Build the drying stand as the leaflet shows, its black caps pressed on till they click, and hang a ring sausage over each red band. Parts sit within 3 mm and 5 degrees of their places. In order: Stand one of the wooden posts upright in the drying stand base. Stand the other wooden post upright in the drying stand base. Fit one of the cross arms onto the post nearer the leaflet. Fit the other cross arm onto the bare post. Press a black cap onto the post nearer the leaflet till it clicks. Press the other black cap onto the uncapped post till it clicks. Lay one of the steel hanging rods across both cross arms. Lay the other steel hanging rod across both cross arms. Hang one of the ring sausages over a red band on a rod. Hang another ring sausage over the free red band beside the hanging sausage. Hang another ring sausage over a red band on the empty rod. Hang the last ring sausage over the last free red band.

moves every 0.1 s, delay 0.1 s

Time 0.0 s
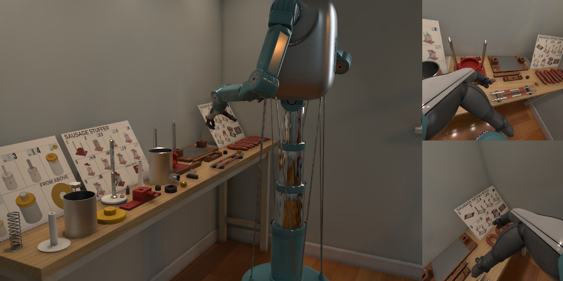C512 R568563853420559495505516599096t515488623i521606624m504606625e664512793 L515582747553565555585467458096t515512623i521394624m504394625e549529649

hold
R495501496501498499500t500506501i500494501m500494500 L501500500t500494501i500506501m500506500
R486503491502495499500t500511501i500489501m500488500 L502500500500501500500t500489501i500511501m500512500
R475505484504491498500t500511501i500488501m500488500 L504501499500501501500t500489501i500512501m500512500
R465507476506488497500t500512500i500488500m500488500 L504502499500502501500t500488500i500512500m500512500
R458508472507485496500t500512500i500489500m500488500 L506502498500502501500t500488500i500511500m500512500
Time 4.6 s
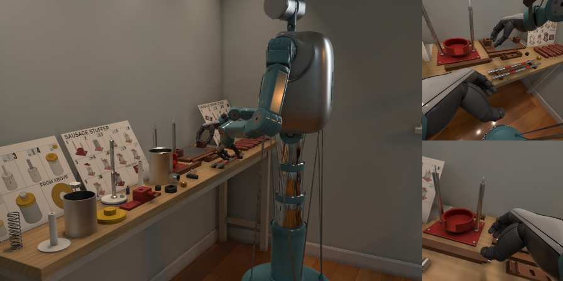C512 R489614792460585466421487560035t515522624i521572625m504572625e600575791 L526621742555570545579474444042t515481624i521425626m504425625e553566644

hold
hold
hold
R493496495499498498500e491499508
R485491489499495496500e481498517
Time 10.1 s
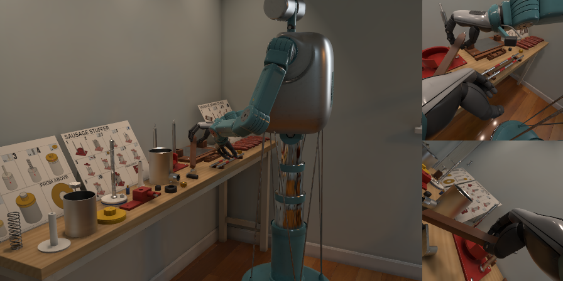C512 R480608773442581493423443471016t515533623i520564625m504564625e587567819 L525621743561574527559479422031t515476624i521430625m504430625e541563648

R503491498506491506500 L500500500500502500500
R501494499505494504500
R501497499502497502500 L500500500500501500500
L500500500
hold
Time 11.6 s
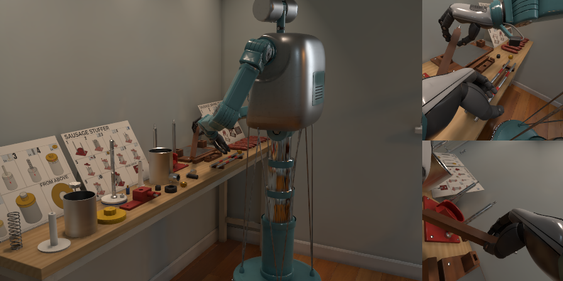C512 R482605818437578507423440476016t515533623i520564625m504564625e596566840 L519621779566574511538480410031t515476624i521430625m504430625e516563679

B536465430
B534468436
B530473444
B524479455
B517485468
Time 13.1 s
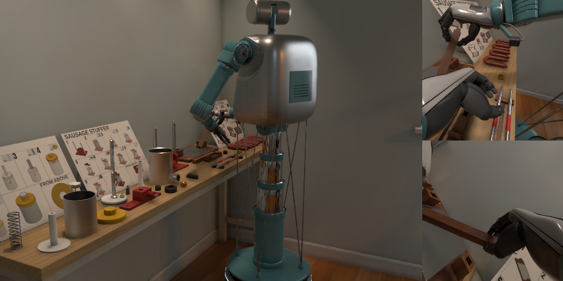C512 R499605874442577525420440499016t515532623i521564625m504564625e617566864 L523621826567574491510480403031t515476624i521430625m504430625e490563737

R497496503505496501500 L493498498503512502500
R497495503507495501500 L491497497504515502500
R496494503508494502500 L490497497504518502500
R496494503509494502500 L490498497504519503500
R495493503510493502500 L491498497504518503500
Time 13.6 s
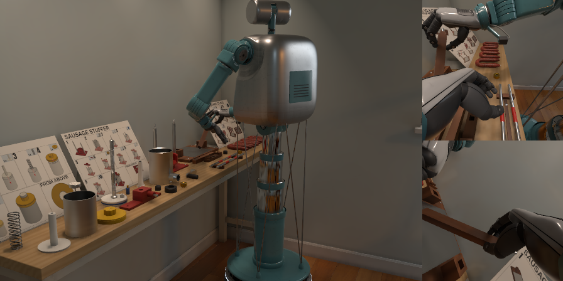C512 R497602876438573529422439485016t515532623i521564625m504564625e616565866 L519620825560578480485486402031t515476624i521430625m504430625e486561741

R495493504510493501500 L490498496504518503500
R495494504510493501500 L490498496505519503500
R495494504510493502500 L490498496505519503500
R496494503510493502500 L490498496504518502500
R496494503510493501500 L490498496504518502500
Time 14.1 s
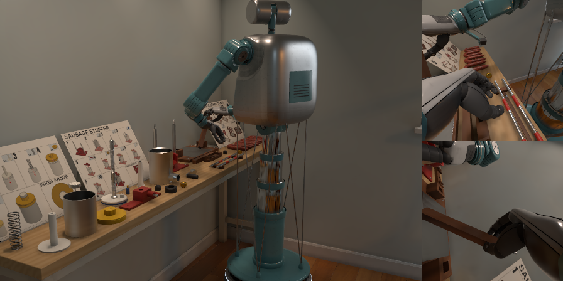C512 R494599878432565534427442464016t515532623i521563625m504564625e614563868 L513619822546583468453493412031t515476624i521430625m504430625e482559748

R496495504510493501500 L490499496505518503500
R496496503510493501500 L490499495505519503500
R496496503510493501500 L490500495505519502500
R496496503510494500500 L491500495505518502500
R496496503510494500500 L490500496505518502500
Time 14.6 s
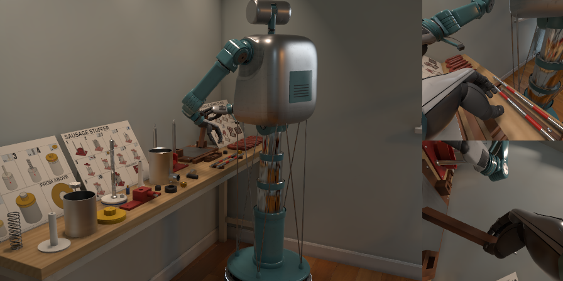C512 R492596880426556537434451443016t515532623i521563625m504564625e612561871 L507619819529588463425498434031t515476624i521430625m504430625e479556756

R496496503510493500500 L490500496505518502500
R497495503510493500500 L490500496505518502500
R498495504510493500500 L490500496505519503500
R498494504510493500500 L490500496504519503500
R498494504510493500500 L490499497504518503500
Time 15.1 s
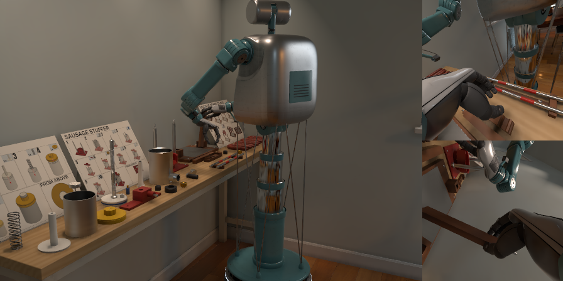C512 R490593881422550537442461429016t515532623i521563625m504564625e610559875 L501619817515592464408499460031t515476624i521430625m504430625e478554761

R497493504510493500500 L490498497504518502500
R497493504510494500500 L490498497504519502500
R498493504510494500500 L489499497504519503500
R498493504510493500500 L489498498505518503500
R498492504510493500500 L490498498504518503500
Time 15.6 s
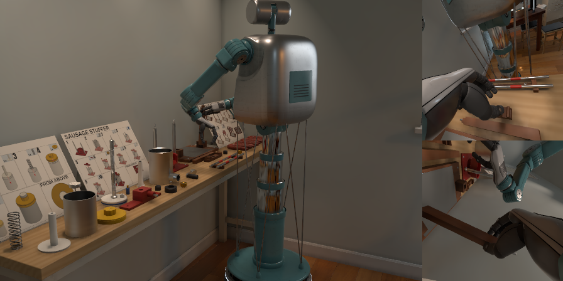C512 R489589883417543536451476416016t515532623i521563625m504564625e608555879 L495618816499595469400497493031t515476624i521430625m504430625e477551766

R498492504511493500500 L489498497504519503500
R498493504510493500500 L489498498504519503500
R498494505510493500500 L489498498504518503500
R498497505510494500500 L490499498504518503500
R499502504510494500500 L490503497504518503500
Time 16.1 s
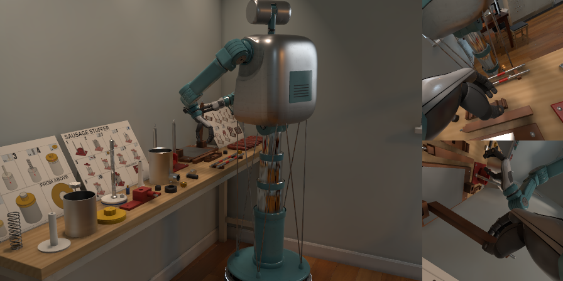C512 R487586886412536532463495407016t518532624i521564625m504562624e605550883 L488617815484597481405490530031t515476624i521430625m504430625e475548769

R499510502506496500500 L491513498503515502500
R499518502 L493522498502511502500
R500519500501500499500t497520493m501496498 L497525499501506501500
R501513500 L499522500
R500506500 L500513500
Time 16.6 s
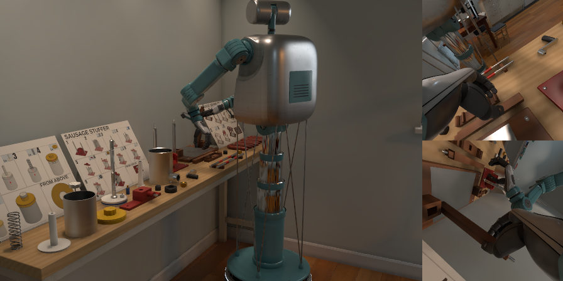C512 R487592886411534531467500406016t519532624i521564625m504561624e603553880 L485626814479597487412487545031t515476624i521430625m504430625e477549771

Rt495521492m500497498
hold
hold
hold
hold
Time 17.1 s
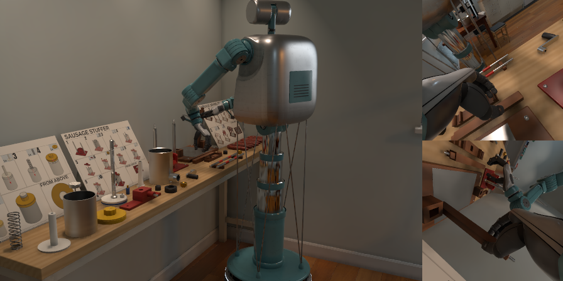C512 R487593886411534531467500406016t519532624i521564625m504561623e603553879 L485628814479597488412486545031t515476624i521430625m504430625e478550772

Rt494520493
hold
hold
R497498493
R493496486
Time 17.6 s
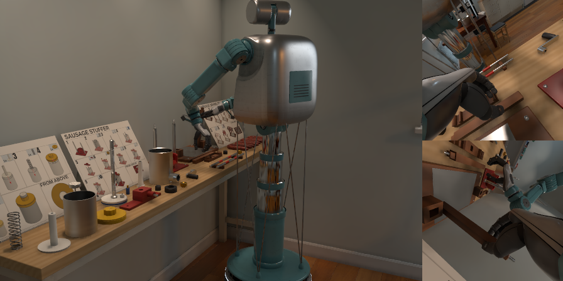C512 R487593886411535531467500406016t518532624i521564625m504562623e603553879 L485628814479597488412486545031t515476624i521430625m504430625e478550772

R491490484
R492485486
R496481492
R500479499
R504481507
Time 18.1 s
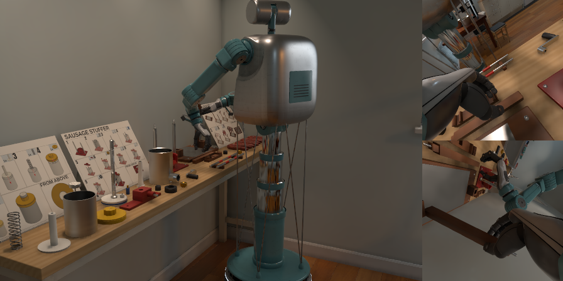C512 R484586879412534531467500406016t514532624i521563624m504564624e602550882 L485628814479597488412486545031t515476624i521430625m504430625e478550772

R506487513
R508495515
R508499514t503520493i499488496m501492498
R505501509
hold
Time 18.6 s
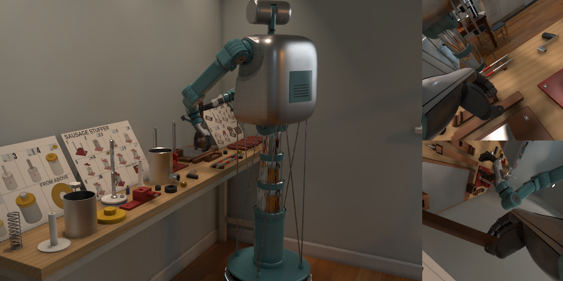C512 R487582886412535531467500406016t511532624i521563624m504565625e605546886 L485628814479597488412486545031t515476624i521430625m504430625e478550772

hold
R500500500
Rt504520493
hold
hold
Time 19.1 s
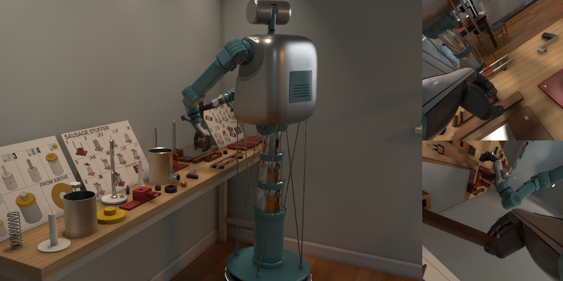C512 R487582886411534531467500406016t512532624i521563624m505565625e605547886 L485628814479597488412486545031t515476624i521430625m504430625e478550772

R500500500498502501500
R499501500497503501500t504520492
R499502499496504500500
R500502500495505500500
R500502500495505500500
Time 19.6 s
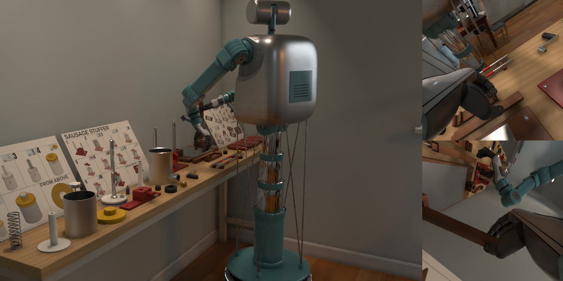C512 R487582886413536534462496407016t514532623i521563624m505564625e605547885 L485628814479597488412486545031t515476624i521430625m504430625e478550772

R499502500495504501500
R499502499496504501500
R500502500497504500500
R500501500498502500500t504520493
hold
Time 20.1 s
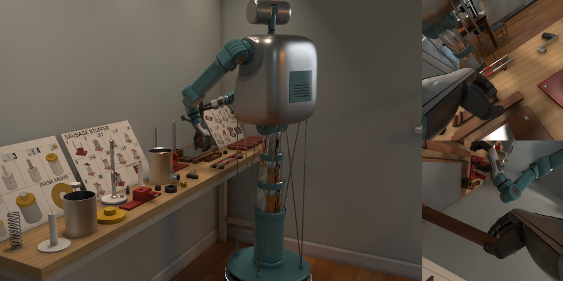C512 R487584886415538537456489411016t514532623i521563624m505564625e606549884 L485628814479597488412486545031t515476624i521430625m504430625e478550772

hold
hold
hold
hold
hold
